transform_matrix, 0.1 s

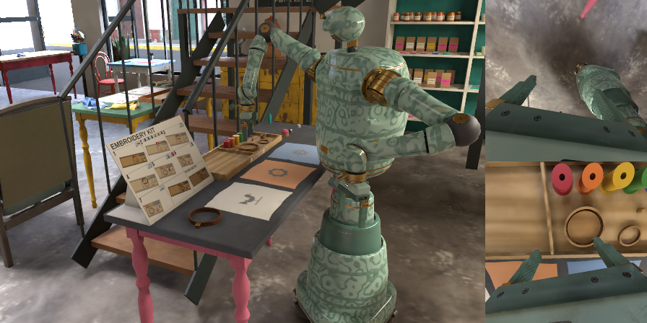R 343 -398 937, -1 -1 -100, -53 -85 1, 101. L 259 402 891, 0 0 -100, 0 -100 0, 110. Base. Camera 932 1450 1520, -27 -90 -35, -96 30 -2
right matrix: 0.851 -0.525 -0.006 0.343 -0.525 -0.851 -0.007 -0.398 -0.001 0.009 -1.000 0.937; gripper: 0.101
left matrix: 1.000 0.000 -0.001 0.259 0.000 -1.000 0.001 0.402 -0.001 -0.001 -1.000 0.891; gripper: 0.110
base: 0.000 0.000 0.000

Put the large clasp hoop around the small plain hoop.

right matrix: 0.916 -0.402 -0.005 0.353 -0.402 -0.916 -0.004 -0.370 -0.003 0.006 -1.000 0.939; gripper: 0.098
